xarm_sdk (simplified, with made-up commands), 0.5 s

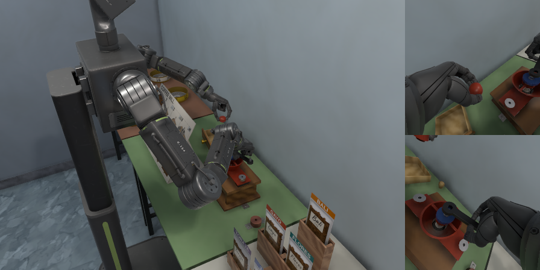R 443 -153 207, -2 10 -100, 97 22 0, 5, tips 15 26 90, 15 49 92, 6 37 53, -8 34 48, -18 34 44. L 474 59 262, -9 -37 -93, -97 23 0, 23, tips 13 -20 104, 20 -56 105, 6 -56 105, -9 -36 47, -18 -35 43. Base. Camera -102 -1066 1058, 32 76 -57, 91 -42 -5
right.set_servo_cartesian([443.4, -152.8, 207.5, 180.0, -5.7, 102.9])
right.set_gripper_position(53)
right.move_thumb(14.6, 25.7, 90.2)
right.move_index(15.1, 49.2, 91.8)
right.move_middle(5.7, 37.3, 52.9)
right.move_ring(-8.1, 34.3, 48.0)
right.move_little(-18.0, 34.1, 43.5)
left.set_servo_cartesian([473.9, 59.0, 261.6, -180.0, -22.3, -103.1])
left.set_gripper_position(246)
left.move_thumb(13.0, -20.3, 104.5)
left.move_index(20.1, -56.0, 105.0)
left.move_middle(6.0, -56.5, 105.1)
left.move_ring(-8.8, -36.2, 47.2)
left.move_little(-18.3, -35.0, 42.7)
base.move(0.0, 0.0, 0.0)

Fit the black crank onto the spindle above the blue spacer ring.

right.set_servo_cartesian([447.9, -152.5, 194.2, 178.5, -6.8, 104.6])
right.set_gripper_position(0)
right.move_thumb(14.6, 32.4, 87.9)
right.move_index(16.2, 42.5, 88.2)
right.move_middle(5.7, 37.4, 52.9)
right.move_ring(-8.2, 34.4, 47.7)
right.move_little(-17.7, 34.2, 43.5)
left.set_servo_cartesian([473.8, 58.9, 261.8, -179.9, -22.4, -103.1])
left.set_gripper_position(85)
left.move_thumb(14.1, -29.0, 102.5)
left.move_index(19.7, -52.9, 104.1)
left.move_middle(5.6, -51.8, 103.4)
left.move_ring(-9.0, -36.4, 46.9)
left.move_little(-18.0, -35.0, 42.7)
